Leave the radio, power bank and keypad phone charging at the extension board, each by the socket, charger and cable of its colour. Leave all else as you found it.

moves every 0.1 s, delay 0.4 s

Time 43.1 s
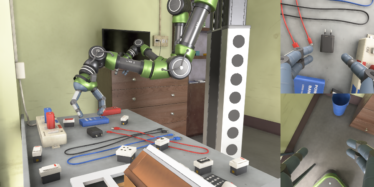C509 R465526645456587521553506585082t500450645i512549646m488549646e560516600 L452552450521593469417500445059t500539645i512462646m488462647e541510486

L505519493
L504513496
L503507498500500500500
L502503499
hold
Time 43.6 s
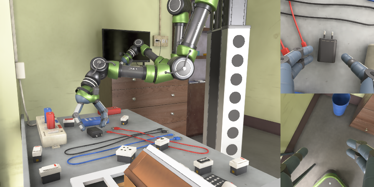C509 R465526645456587521553506585082t500450645i512549646m488549646e560516600 L455564446521593469418500443059t500539645i512462646m488462647e543511485

hold
Lt500496500i500504500m500504500
Lt500488500i500512500m500512500
Lm500512500
Lt500496500i500503500m500503500
Lt500488497i500509498m500510498
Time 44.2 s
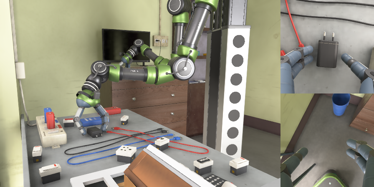C509 R465526645456587521553506585082t500450645i512549646m488549646e560516600 L456567445521593469418500443059t500539645i512462646m488462647e544511485

Lt500471488i500522493m500523492
Lt500458476i500535486m500536485
Lt500458474i500537484m500537483
Lt500459475i500538483m500538482
L501497500t500460477m500539483
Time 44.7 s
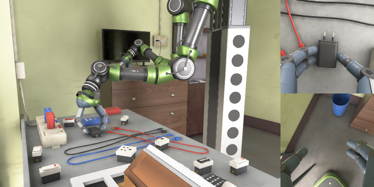C509 R465526645456587521553506585082t500450645i512549646m488549646e560516600 L456567445521593469418500443037t500527645i512472646m488472646e544511485

L501493500
L501487500
L501482500
L501481500
L500484500
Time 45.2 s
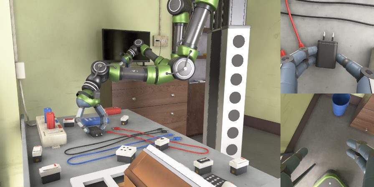C509 R465526645456587521553506585082t500450645i512549646m488549646e560516600 L456567445521593469418500443034t500524643i512472646m488472646e544512485

L500490500
hold
hold
hold
L498493501499498503500
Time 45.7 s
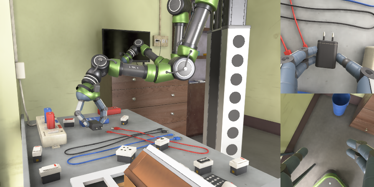C509 R465526645456587521553506585082t500450645i512549646m488549646e560516600 L456560445521593469418500443034t500524643i512472646m488472646e544512485

L495486503499496508500
L489474507499492515500
L484465511499489522500
L479457514499485530500
L475454516501483535500
L473456517504482537500
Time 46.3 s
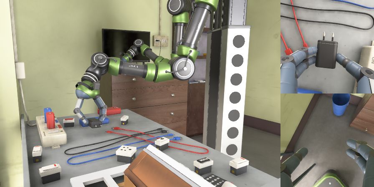C509 R465526645456587521553506585082t500450645i512549646m488549646e560516600 L455557445519593469419497442034t500524643i512472646m488472646e544512485

L471459518507481537500
L468464519510479536500
L465468520513478535500
L461474523514476533500
L458481525515474531500
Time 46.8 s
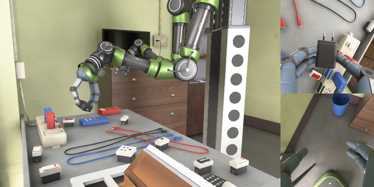C509 R465526645456587521553506585082t500450645i512549646m488549646e560516600 L446543450489595469438469428034t500524643i512472646m488472646e548513487

L457491526514473531500
L456500526512473532500
L458511526510475534500
L460519525509477535500
L464528522508481534500t500460478i500539482m500539481
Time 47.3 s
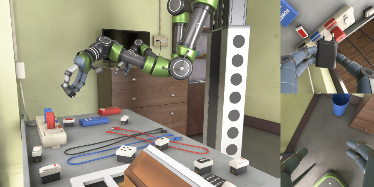C509 R465526645456587521553506585082t500450645i512549646m488549646e560516600 L428528460449582473489463408034t500524643i512472646m488472646e542511490

L469533519508485532500
L477534514507490526500
L485532510506494520500
L492525505
L497516502
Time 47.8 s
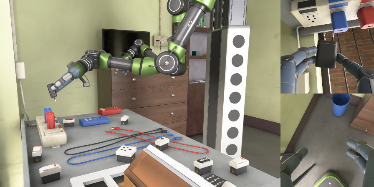C509 R465526645456587521553506585082t500450645i512549646m488549646e560516600 L409533471427556461536484408034t500524643i512473646m488473646e529505496

L500508500
hold
hold
hold
hold
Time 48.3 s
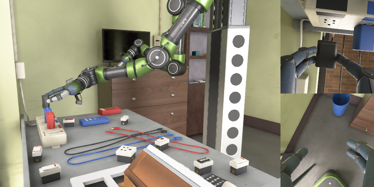C509 R465526645456587521553506585082t500450645i512549646m488549646e560516600 L402545475418538457547501412034t500524643i512473646m488473646e521500499

hold
L501499499500499501500
hold
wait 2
L502502499
L502505500
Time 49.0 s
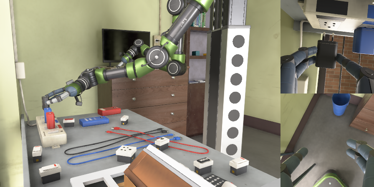C509 R465526645456587521553506585082t500450645i512549646m488549646e560516600 L402546475418538456548502412034t500524643i512473646m488473646e521500499

L502508500500501500500t500461479
L501509500
L501508500
L501507500
L501506500
L501504499
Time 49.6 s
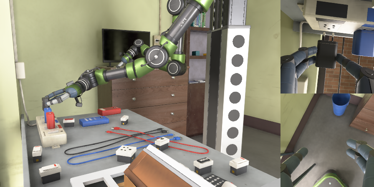C509 R465526645456587521553506585082t500450645i512549646m488549646e560516600 L402547475418537456548502412034t500524643i512473646m488473646e520499499

hold
hold
hold
L502502500
L501504500
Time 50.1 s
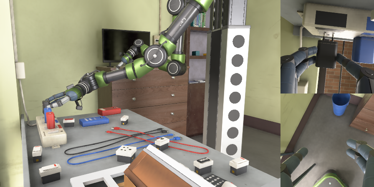C509 R465526645456587521553506585082t500450645i512549646m488549646e560516600 L402551475418537457547502412034t500524643i512473646m488473646e519498499

L501507500
L502511499501500499500
L502514499
L502516498
L502515499
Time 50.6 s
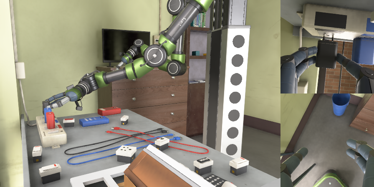C509 R465526645456587521553506585082t500450645i512549646m488549646e560516600 L402551475418537457547502412034t500525643i512473646m488473646e518498499

L503516499
L503516498t500458475i500536485m500537484
L502513498
hold
L503513499
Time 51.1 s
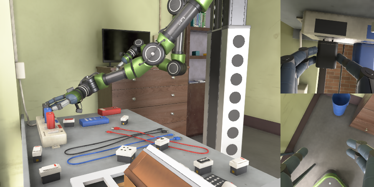C509 R465526646456587521553506585082t500450645i512549646m488549646e560516600 L402554475417536457547502412034t500525643i512473645m488473646e516496500

hold
hold
hold
L504511498
L504509498
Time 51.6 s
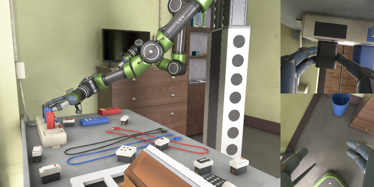C509 R466526646456587521553506585082t500450645i512549646m488549646e560516600 L401555475417536457547502412034t500525643i512473645m488473646e514494500

L503505499
L503502499
L503499499
L503496499
hold
L503496499
hold
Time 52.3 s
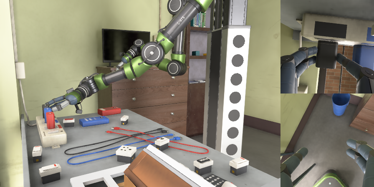C509 R465526646456587521553506585082t500450645i512549646m488549646e560516600 L401555475418537457547502412034t500525643i512473645m488473646e515496500

hold
hold
L502497500t500477491i500520494m500520494
Lt500501500i500501500m500501500
L505497501t500501500i500499500m500499500
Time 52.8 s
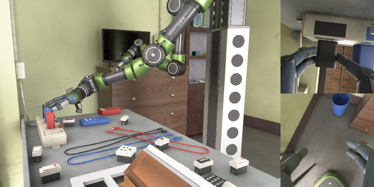C509 R465526646456587521553506585082t500450645i512549646m488549646e560516600 L402555475418538458546502411034t500525643i512473646m488473646e517497499

L508495502t500502500i500498500m500498500
L517491507t500503500i500497500m500497500
L525488511t500505500i500496500m500496500
L527488512t500506501i500496500m500496500
L524489511t500505501
L515493507t500504501m500499500
hold
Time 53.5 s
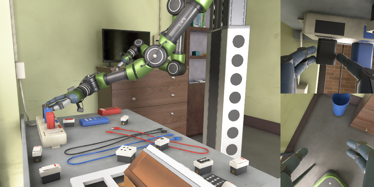C509 R465526645456587521553506585082t500450645i512549646m488549646e560516600 L404553476418538457547502412041t500528644i512469646m488469646e520499499

hold
hold
hold
L502496496498500497500t500496500i500504500m500504500
L503492492496501493500t500489500i500512500m500512500
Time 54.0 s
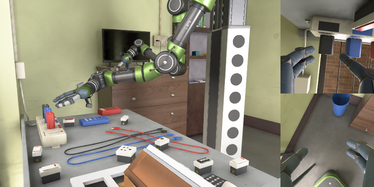C509 R465526645456587521553506585082t500450645i512549646m488549646e560516600 L412549480418538457547502412051t500535645i512466646m488466646e531505499

L504485485494504486500t500489500m500512500
L506480478492506479500t500489500i500511500m500512500
L507475471489510472500t500489500i500511500m500511500
L508473465488513468500t500489497i500508498m500508498
L509474461487517466500t500499500i500502500m500502500
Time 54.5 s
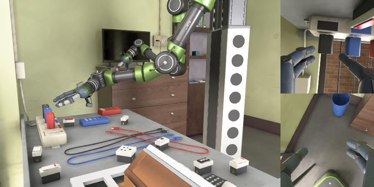C509 R465526646456587521553506585082t500450645i512549646m488549646e560516600 L412548479419540457547499412044t500531645i512470646m488470647e531506499

L509477459487519466500t500493498i500506499m500506498
L510481458487521467500t500478489i500518493m500519492
L510484457486523469500t500498500i500502500m500503500
L510489457485523469500t500487494i500512496m500512496
L510493459484523469500t500512506i500491504m500491504
